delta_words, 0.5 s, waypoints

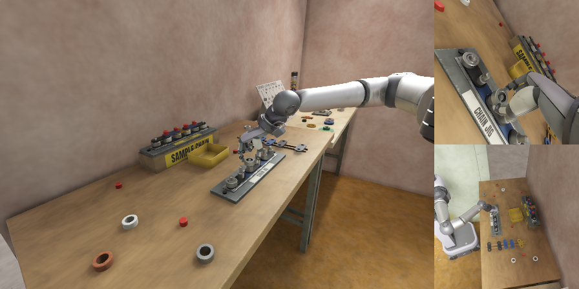R 86 282 555, 0 100 0, -91 0 41, 18, tips 13 18 105, 13 59 106, 5 38 53, -8 36 47. Base. Camera 340, -2 38 93, 100 6 0

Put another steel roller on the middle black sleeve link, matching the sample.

R down 13 close 15t501515497i502485496m500500500r500500501
